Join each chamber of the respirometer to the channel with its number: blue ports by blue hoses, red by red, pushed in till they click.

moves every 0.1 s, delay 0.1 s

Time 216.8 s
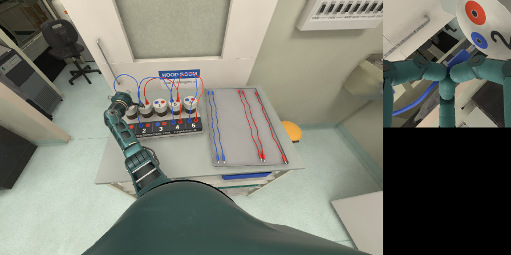C554 R401642402453550573436538433004t500490638i511506634m493504638e458620296 E492554

R500506500
R499504500
R500504500
R500505500
R501506500499500500500
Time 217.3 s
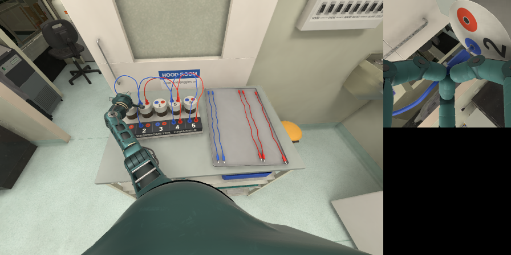C554 R401645402454550574436539434004t500490638i511506634m493504638e458620297 E492554

R501507500497500499500t500507496i499500500
R500509500494500496500t500508495i498499499m509495493
R500510500492500494500i497498498m510494492
R500510501491500494500t500509494i497498498
R500511500490500494500t500510493i497498497m512493490
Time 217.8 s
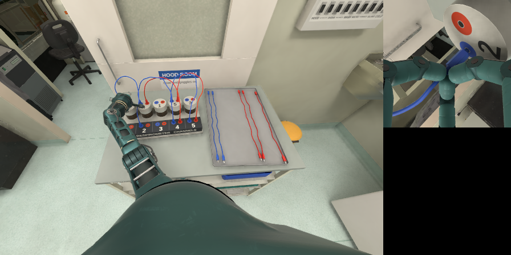C554 R401647403457559569438536430002t500490638i509505632m493504638e456616299 E492554

R501513500490500494500t500511493i497498498m513493490
R501515500491500494500
R501517500493500495500
R501518499494500497500
R502519498496500498500
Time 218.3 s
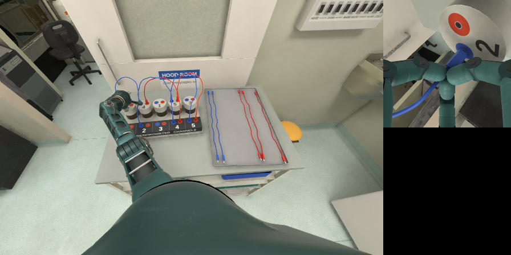C554 R401648403461569561441532426002t500490637i508505632m493504638e453609304 E492554

R502516499
hold
R502516498
R502512498
R502508498
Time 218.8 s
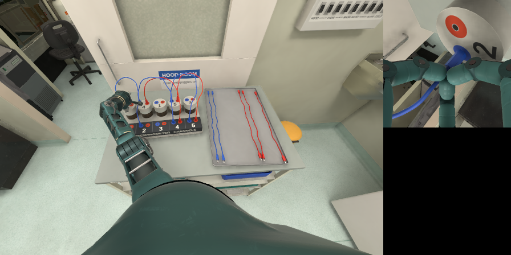C554 R401648403461569561441532426002t500490638i508505632m493504638e453610303 E492554

hold
R502508498
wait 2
R501504499499500500500t500509493i499499498m511493490
R500500499500500500500t500502496i503502501m503498494
R501499499t500493499i508504504m493504498
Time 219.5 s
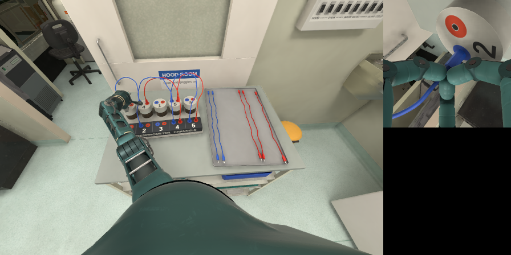C554 R401648402461569561441532426002t500490638i508505632m493504638e454610303 E492554

R502497498t500490499i509505505m489506499
R505486493500500501500t500490500m489507500
R509477486m493504500
R515467480498500499500t500499500
R520461476495500497500
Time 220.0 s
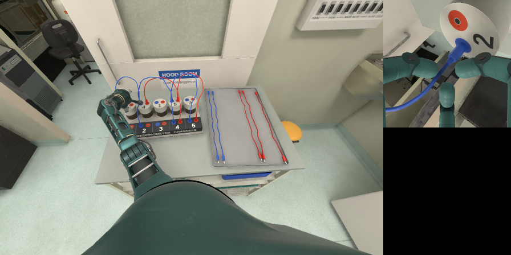C554 R403643399461569561440531426024t500479636i517510637m482510636e456615299 E492554

R525459475491500494500m500500501
R529460475487500491500
R529462473486500491500
R528467469487500492500
R522479460
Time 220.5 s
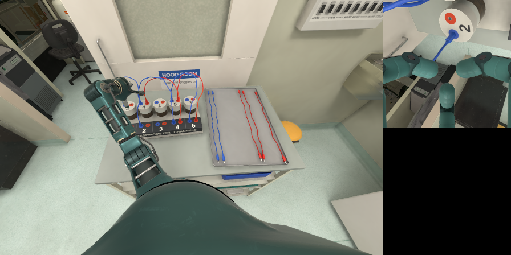C554 R418620383470584546444524421024t500480637i517510637m482511637e457615300 E492554

R516490451
R514497445500500500500
R515500447501500500500
R528503460500502499500
R542505474499504498500
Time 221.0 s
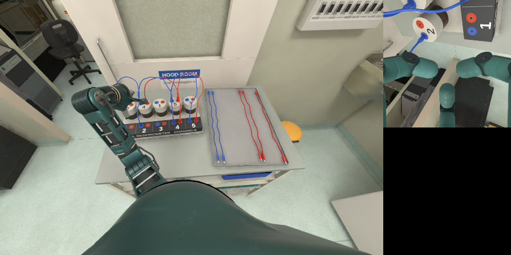C554 R428616357472585544444523420024t500480637i517510637m482510637e460627289 E492554

R551506487498505498500
R554507494498505497500
R555507496498506496500
R555506496498506496500
R555506496498506497500
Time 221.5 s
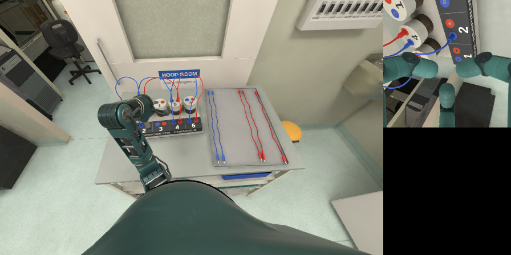C554 R456619350480587545438524425024t500480637i517510637m482510637e472634288 E492554

R555507495498505497500
R554506496499505496500
R554506496499506496500
R554506496498506496500
R554506495497506496500
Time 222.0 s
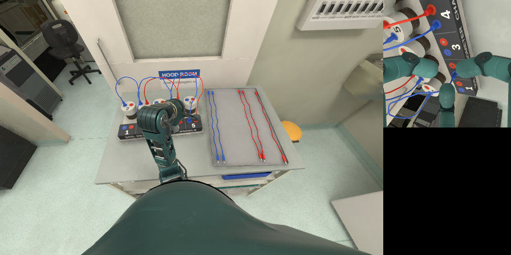C554 R483622348488589544433526430024t500480637i517510637m482510637e485637288 E492554

R554506495497506497500
R555506496497507497500
R555506496496506498500
R554506496495506499500
R554506496495506499500
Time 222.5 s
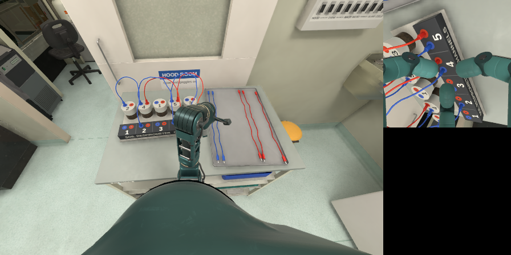C554 R516626345498592538427524437024t500480637i517510637m482510637e504639288 E492554

R555507496495506500500
R554508496495506500500
R554510496494506500500
R553514496494505501500
R551519496495505501500
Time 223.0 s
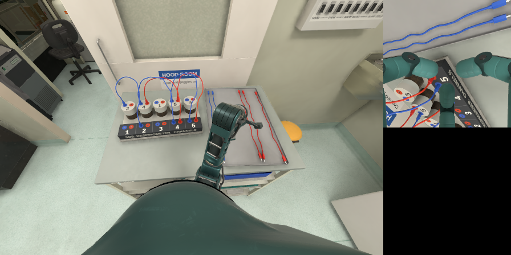C554 R542630342501596529420518442024t500480637i517510637m482510637e516637288 E492554

R549524496495505501500
R547527496495505502500
R547529496495505502500
R546530497495504502500
R545531497495504501500
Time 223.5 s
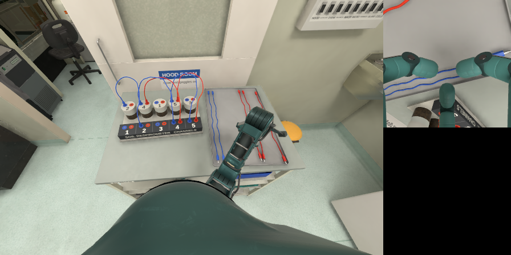C554 R572645340498598518414508449024t500480637i517510637m482510637e529635283 E492554

R543530497496504501500
R535525498497503501500
R526518499498502500500
R514510500
R504502500500501499500
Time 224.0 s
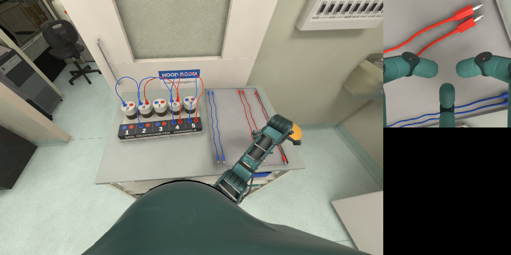C554 R590659338496599511412501453024t500480637i517510637m482510637e536632282 E492554

hold
hold
hold
hold
R502508509504500499500
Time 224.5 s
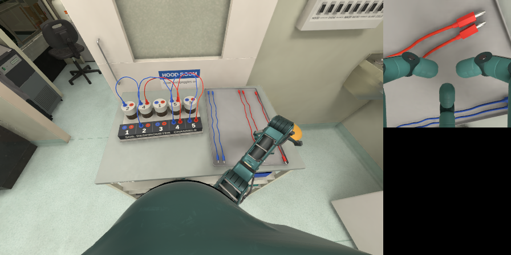C554 R591659338496599512412502453024t500480637i517510637m482510637e536633282 E492554

R504516518508500499500
R506523525511499498500
R507526529513499497500
R505526523511500497500
R503522513507500498500
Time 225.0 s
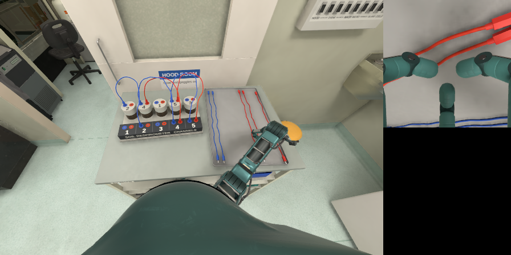C554 R593667348499597526412511454024t500480637i517510637m482510637e534634281 E492554

R501518506504500499500
R499516501
R494510498
R489503497
R485500497
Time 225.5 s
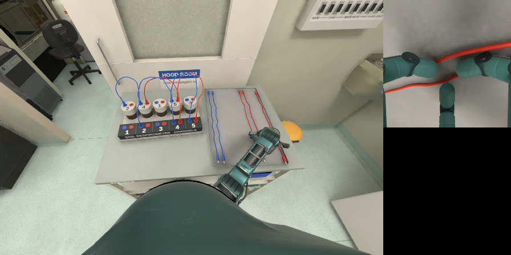C554 R593677352500595533412516455024t500480637i517510637m482510637e532636279 E492554

R484501496i501500500
R485500496
R488499496
R494491498499500500500
R499483498497500500500
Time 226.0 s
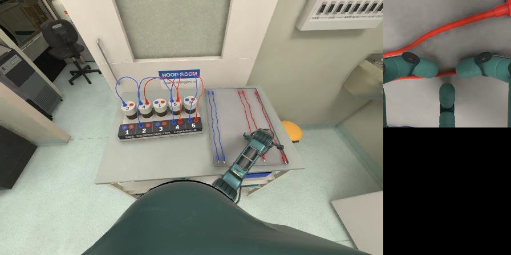C554 R586676350501595532412516455024t500480637i517510637m482510637e526640276 E492554

R501485496491499500500
R499493493485499500500
R498496492484499500500
R498497491483499500500
R498498491483499500500
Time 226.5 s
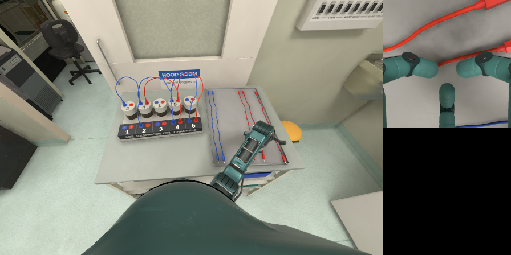C554 R585671346501599512413506451025t500480637i518510637m482510637e530635283 E492554

R497498491483498500500
R497497491483498500500
R498497491483499500500
R497498492483499500500
R497498492484499500500
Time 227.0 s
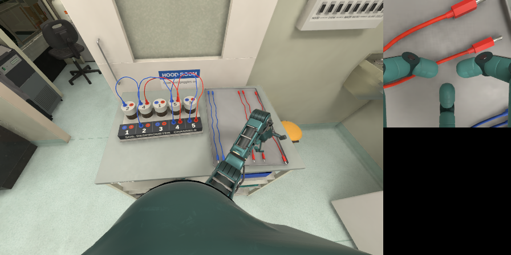C554 R584670340500598480414490450025t500480637i518510637m482510637e531629292 E492554

R498498493487499500500
R499499495490499500500
hold
hold
hold
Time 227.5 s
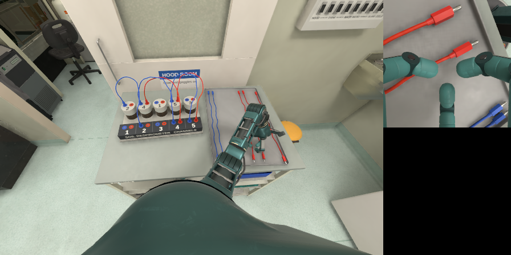C554 R583669337501593463415481451025t500480637i518510637m482510637e532625296 E492554

R500504494500504500500
R500509489500508500500
R500513487500509499500
R500515488500508499500
R500516492500506500500
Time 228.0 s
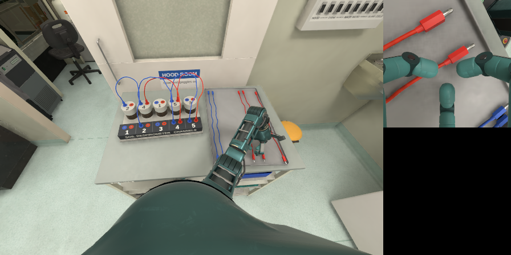C554 R583672333498593463411481459025t500480637i518510637m482510637e532627294 E492554

R500514497
R500509499
hold
hold
R500504500t500505500i496498501m505497500
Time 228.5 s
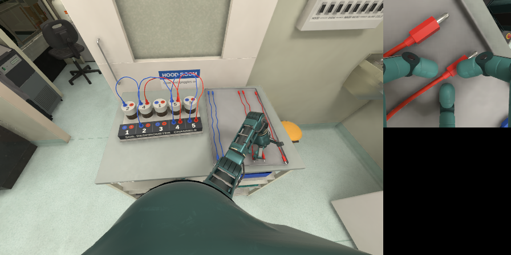C554 R583678331496593463409482464025t500480637i518510636m482510637e532628293 E492554

R500506500
R500507500t500505500
R499509500t500504500i496498501m505497500
R499510501t500504500m505497500
Rt500504500m505497500
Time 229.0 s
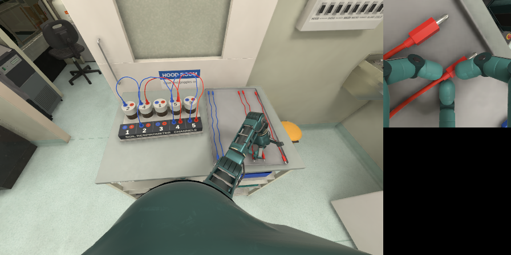C554 R583678332496593463409482464014t500486637i516509634m488507637e532628293 E492554

Rt500504500m500500499
R500510500t500504500m499501500
Rt500499500
Rt500500499i502501503m501499500
Rt500503497i498499501m505497497
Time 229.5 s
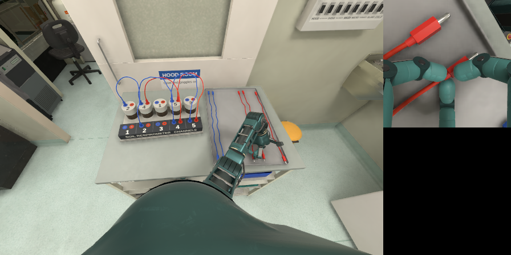C554 R584678332497593463409482464010t500490637i515509633m489506636e532628293 E492554

Rt500507496i495497499m509495494
Rt500508495i492496498m510494493
R500507499t500505497i496498501m507496496
R500504499t500502499i500500503m504498498
R500499499
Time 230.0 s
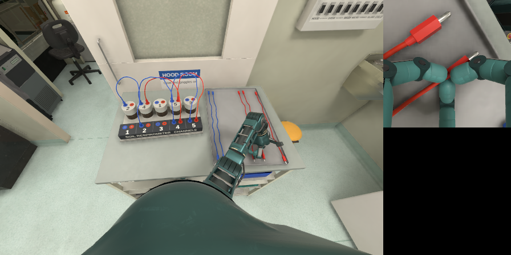C554 R583678332496593463409482463006t500491636i511506630m490506635e532628293 E492554

R500494499t500503499
R500488499
R499483499t500504498m505497497
R499481500i500500501
R500481501
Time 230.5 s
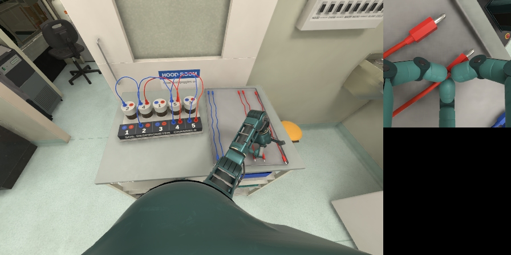C554 R583674331496593463409481464007t500491636i512507634m490506636e532628292 E492554

R500482501
R500489500m506497497
hold
hold
R500500500
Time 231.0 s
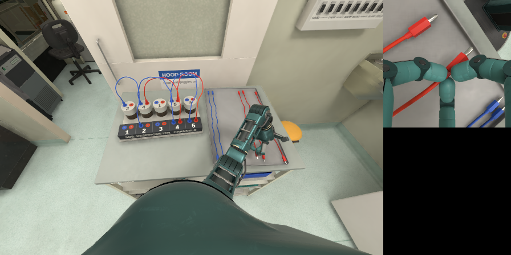C554 R583667331496593463409482463007t500491637i512507634m490506637e532627294 E492554

hold
R500498500
R499487503501501498500
R499473506504502496500
R499459509506503494500
R499450510507504492500
